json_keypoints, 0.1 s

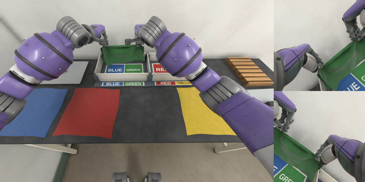R 690 -6 167, 41 7 -91, 90 15 41, 0, tips 17 38 124, 21 51 126, 3 45 124, -13 47 121. L 687 164 168, 40 -5 -91, -91 12 -41, 0, tips 15 -43 123, 22 -52 126, 7 -50 124, -12 -47 122. Base. Head 0 54. Camera 170 0 468, 58 0 -81, 0 -100 0
{"right": {"points": [641.7, -14.6, 276.8, 681.4, -7.8, 163.3, 699.4, -4.8, 171.5], "thumb": [17.1, 37.9, 123.6], "index": [21.4, 51.5, 126.0], "middle": [2.8, 45.0, 124.2], "ring": [-12.6, 46.8, 121.5]}, "left": {"points": [638.5, 170.2, 277.1, 677.9, 165.2, 163.4, 696.0, 162.8, 171.6], "thumb": [15.0, -43.3, 122.8], "index": [22.1, -51.6, 126.1], "middle": [6.7, -49.9, 124.4], "ring": [-12.4, -47.1, 121.9]}, "base": [0.0, 0.0, 0.000], "head": [0.001, 0.949]}

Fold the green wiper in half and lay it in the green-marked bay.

{"right": {"points": [644.2, -15.6, 276.3, 683.9, -8.8, 162.8, 701.9, -5.8, 171.1], "thumb": [19.9, 72.8, 105.6], "index": [18.2, 25.4, 112.7], "middle": [5.6, 36.9, 119.2]}, "left": {"points": [641.0, 170.1, 276.6, 680.4, 165.2, 162.9, 698.5, 162.8, 171.1], "thumb": [19.6, -74.7, 105.0], "index": [18.7, -27.8, 114.2], "middle": [5.2, -40.0, 119.2]}, "base": [-0.1, 0.0, 0.000]}
